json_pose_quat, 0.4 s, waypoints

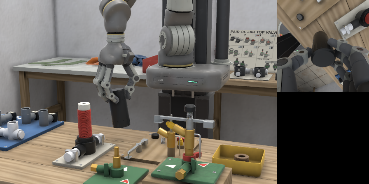R 409 -106 155, 0 0 -100, 77 -64 -1, 52, tips 0 -39 175, 30 20 177, 0 37 178, -30 23 178. Camera 1680 459 456, -91 -35 -21, -36 93 -1
{"arm": {"position": [0.409, -0.106, 0.155], "rotation": [0.002, -0.905, -0.426, 0.001], "gripper": 0.052, "thumb": [0.000, -0.039, 0.175], "index": [0.030, 0.020, 0.177], "middle": [0.000, 0.037, 0.178], "ring": [-0.030, 0.023, 0.178]}}

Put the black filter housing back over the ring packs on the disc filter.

{"arm": {"position": [0.410, -0.107, 0.210], "rotation": [0.001, -0.801, -0.599, 0.001], "gripper": 0.038, "thumb": [0.000, -0.015, 0.168], "index": [0.030, 0.008, 0.173], "middle": [0.000, 0.023, 0.175], "ring": [-0.030, 0.008, 0.173]}}
